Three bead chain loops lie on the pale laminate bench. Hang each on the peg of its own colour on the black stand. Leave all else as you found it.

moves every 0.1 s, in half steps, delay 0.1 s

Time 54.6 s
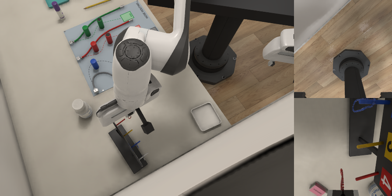C569 R479653289487598485419481445002e513572409 L616655332500600500402500522080e680538406

hold
hold
hold
hold
hold
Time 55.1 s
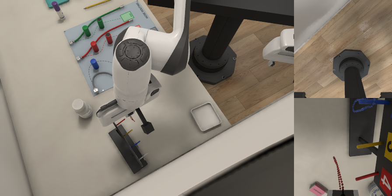C569 R479653289487598485419481445002e513572409 L616655332500600500402500522080e680538406

hold
hold
hold
hold
hold
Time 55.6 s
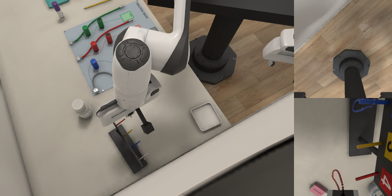C569 R479653289487598485419481445002e513572409 L616655332500600500402500522080e680538406

hold
hold
hold
hold
hold
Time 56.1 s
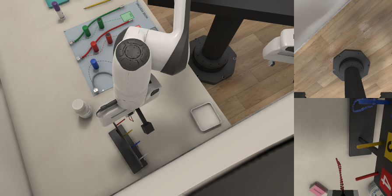C569 R479653289487598485419481445002e513572409 L616655332500600500402500522080e680538406

hold
hold
hold
hold
hold
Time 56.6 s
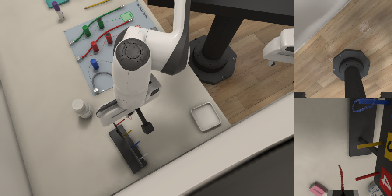C569 R479653289487598485419481445002e513572409 L616655332500600500402500522080e680538406

hold
hold
R489500492498500499500
R478500486
R470502483500500500500
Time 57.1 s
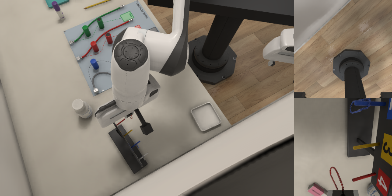C569 R476653288487598485419481445002e512574408 L616655332500600500402500522080e680538406

R473504482
R482510487
R490516493
hold
hold
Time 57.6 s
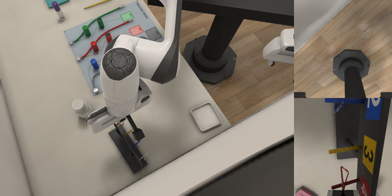C569 R472656285487598485419481445002e510582406 L616655332500600500402500522080e680538406

hold
R500500500
hold
hold
hold
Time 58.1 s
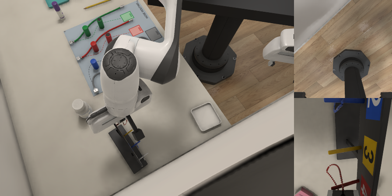C569 R472656285487598485419481445002e510581406 L616655332500600500402500522080e680538406

hold
hold
hold
hold
hold
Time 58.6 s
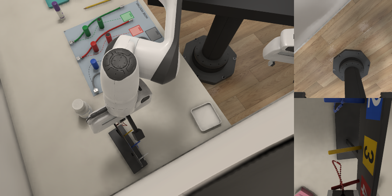C569 R472656285487598485419481445002e510581406 L616655332500600500402500522080e680538406

hold
hold
hold
hold
hold
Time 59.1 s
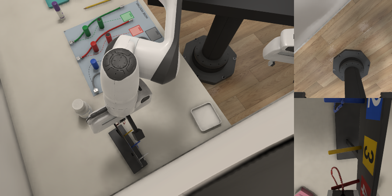C569 R472656285487598485419481445002e510581406 L616655332500600500402500522080e680538406

hold
hold
hold
hold
hold
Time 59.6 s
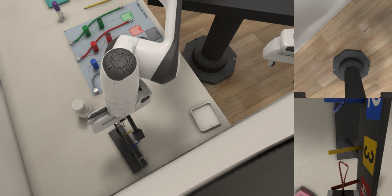C569 R472656285487598485419481445002e510581406 L616655332500600500402500522080e680538406

hold
hold
hold
hold
R500500500500500500508
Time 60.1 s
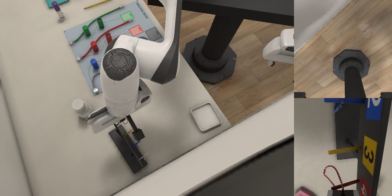C569 R472656285487598485419481445002e510581406 L616655332500600500402500522080e680538406

hold
hold
hold
hold
hold
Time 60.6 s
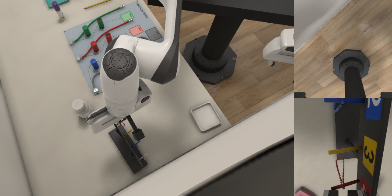C569 R472656285487598485419481445010e510581406 L616655332500600500402500522080e680538406

hold
hold
hold
hold
hold
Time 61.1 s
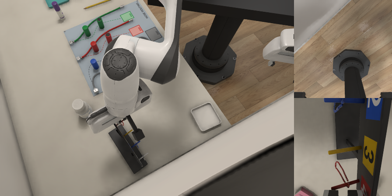C569 R472656285487598485419481445010e510581406 L616655332500600500402500522080e680538406

hold
R506484505
R516466512
R533450523500506497500
R549448535500512493500
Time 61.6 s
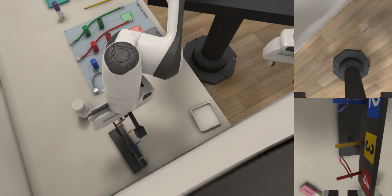C569 R476649287488598485418481446010e512573408 L616655332500600500402500522080e680538406

R560446540502514491500
R558448539502514491500e532434534
R546460532502510494500
R530474523502506497500
R514488511502504497500
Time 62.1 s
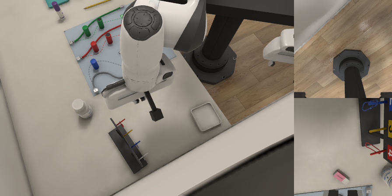C569 R489637297492599486411487456010e519557417 L616655332500600500402500522080e680538406

hold
hold
hold
hold
R500500500
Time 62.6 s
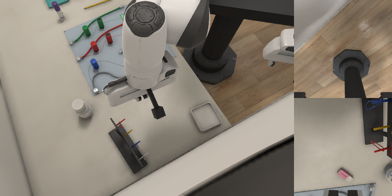C569 R490637297493599487411488456010e519557417 L616655332500600500402500522080e680538406

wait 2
R500500500500500500540
R500500500500500500540
R500500500500500500540
R500500500500500500540
R500500500500500500540
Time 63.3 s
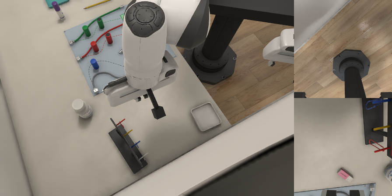C569 R490637297493599487411488456036e519557417 L616655332500600500402500522080e680538406

R500500500500500500534
hold
hold
hold
hold
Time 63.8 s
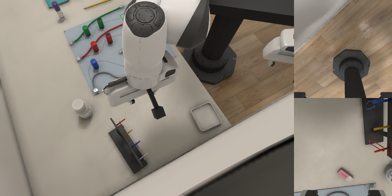C569 R490637297493599487411488456076e519557417 L616655332500600500402500522080e680538406

hold
hold
hold
hold
hold
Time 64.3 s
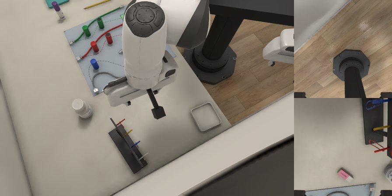C569 R490637297493599487411488456080e519557417 L616655332500600500402500522080e680538406

hold
hold
hold
hold
hold
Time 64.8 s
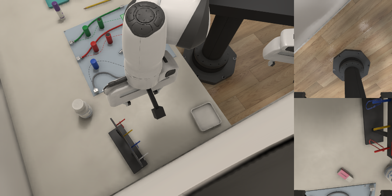C569 R490637297493599487411488456080e519557417 L616655332500600500402500522080e680538406

done
